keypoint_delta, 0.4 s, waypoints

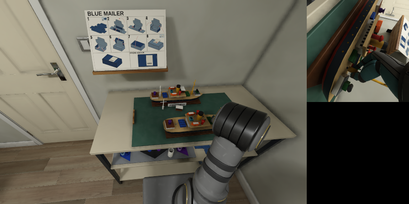R 376 549 436, 43 53 73, -87 2 50, 3, tips 13 27 105, 13 48 106, 5 38 53. Base. Head -5 44. Camera 645, 0 69 73, 100 0 0

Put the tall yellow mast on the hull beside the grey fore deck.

R500506500496500503504500498t501511497i502489496 B500500500 E500500
